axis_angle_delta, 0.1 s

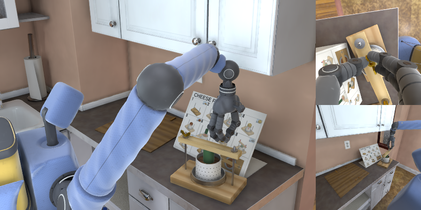R 653 -264 1167, 0 0 -100, -100 -3 0, 5, tips 0 -11 176, 15 7 175, -15 26 179. Base. Camera -135 -1251 1826, 42 82 -39, 88 -46 -3

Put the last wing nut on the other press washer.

position: 0.3 -0.2 0.0; rotation: 0.20 -0.51 -0.83 0.6; gripper: 0.0; thumb: 0.0 0.4 -0.2; index: 0.0 -0.5 -0.2; middle: 0.0 -0.2 0.0
